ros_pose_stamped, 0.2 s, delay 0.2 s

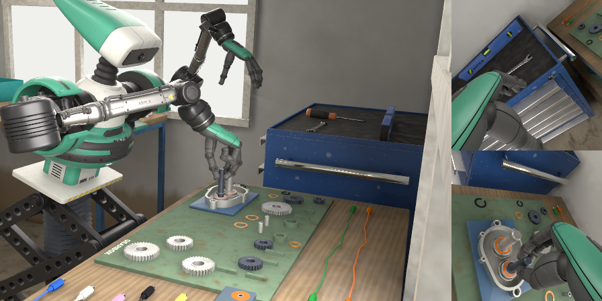R 511 -91 90, 0 1 -100, 70 71 1, 6, tips 14 35 124, 24 56 125, 6 56 125, -10 43 56, -22 42 51. L 379 330 266, 0 0 -100, -100 0 0, 96, tips 15 12 123, 21 -106 124, 4 -106 125, -13 -107 122, -28 -104 102. Base. Camera 962 -1169 422, -37 90 -23, 92 39 5
right_pose: {position: {x: 0.5106, y: -0.0910, z: 0.0902}, orientation: {x: -0.381, y: -0.925, z: -0.004, w: 0.001}}
right_gripper: {position: 0.0058}
right_thumb: {thumb_x: 0.0144, thumb_y: 0.0354, thumb_z: 0.1242}
right_index: {index_x: 0.0236, index_y: 0.0562, index_z: 0.1255}
right_middle: {middle_x: 0.0059, middle_y: 0.0562, middle_z: 0.1249}
right_ring: {ring_x: -0.0105, ring_y: 0.0425, ring_z: 0.0556}
right_little: {little_x: -0.0221, little_y: 0.0417, little_z: 0.0508}
left_pose: {position: {x: 0.3787, y: 0.3299, z: 0.2655}, orientation: {x: 0.707, y: -0.707, z: 0.000, w: 0.000}}
left_gripper: {position: 0.0960}
left_thumb: {thumb_x: 0.0150, thumb_y: 0.0120, thumb_z: 0.1231}
left_index: {index_x: 0.0211, index_y: -0.1057, index_z: 0.1242}
left_middle: {middle_x: 0.0040, middle_y: -0.1062, middle_z: 0.1253}
left_ring: {ring_x: -0.0125, ring_y: -0.1069, ring_z: 0.1215}
left_little: {little_x: -0.0281, little_y: -0.1044, little_z: 0.1022}
base: {forward: 0.0000, left: 0.0000, turn_left: 0.000}

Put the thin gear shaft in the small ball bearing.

right_pose: {position: {x: 0.5103, y: -0.0920, z: 0.0858}, orientation: {x: -0.381, y: -0.925, z: -0.002, w: 0.002}}
right_gripper: {position: 0.0090}
right_thumb: {thumb_x: 0.0143, thumb_y: 0.0340, thumb_z: 0.1243}
right_index: {index_x: 0.0236, index_y: 0.0573, index_z: 0.1256}
right_middle: {middle_x: 0.0060, middle_y: 0.0582, middle_z: 0.1253}
right_ring: {ring_x: -0.0107, ring_y: 0.0428, ring_z: 0.0553}
right_little: {little_x: -0.0214, little_y: 0.0409, little_z: 0.0515}
left_pose: {position: {x: 0.3793, y: 0.3297, z: 0.2656}, orientation: {x: 0.707, y: -0.707, z: 0.000, w: 0.000}}
base: {forward: 0.0000, left: 0.0001, turn_left: 0.000}
